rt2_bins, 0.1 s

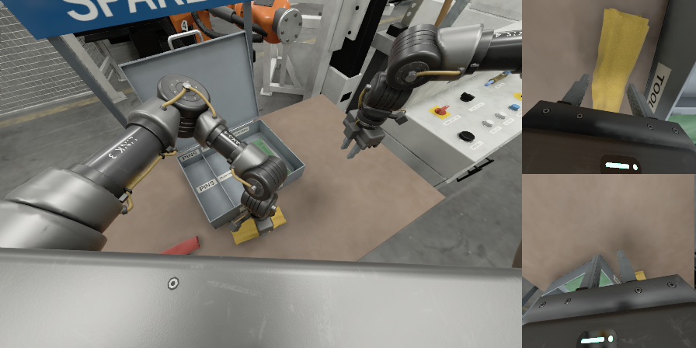R 501 -267 1041, 0 1 -100, -96 -29 -1, 30. L 303 12 869, 0 0 -100, 92 39 0, 68. Base. Head 2 58. Camera 119 2 1493, 53 2 -85, 4 -100 0

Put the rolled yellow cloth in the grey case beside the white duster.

0 128 128 128 128 128 128 186 131 129 127 128 128 128 75 128 128 128 128 128
